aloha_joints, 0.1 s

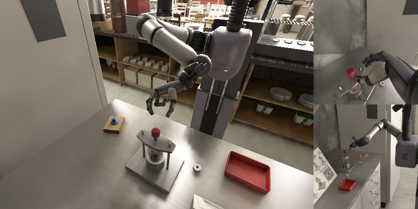R joints 115 36 66 117 48 94 -6, 560 -97 209, 74 19 -65, 26 -97 1, 37, tips 12 15 104, 20 64 105, 5 65 105, -8 34 55. Torso joints 784. Base. Camera 888 68 510, -71 -38 -59, -48 87 2
[2.002, 0.634, 1.160, 2.039, 0.836, 1.637, -0.112, 0.46, 0.012, 0.015, 0.104, 0.020, 0.064, 0.105, 0.005, 0.065, 0.105, -0.008, 0.034, 0.055, 0.784, 0.000, 0.000, 0.000]

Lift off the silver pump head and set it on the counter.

[2.002, 0.631, 1.163, 2.029, 0.840, 1.645, -0.100, 0.47, 0.012, 0.014, 0.104, 0.020, 0.065, 0.105, 0.005, 0.065, 0.105, -0.008, 0.034, 0.055, 0.784, 0.000, 0.000, 0.000]
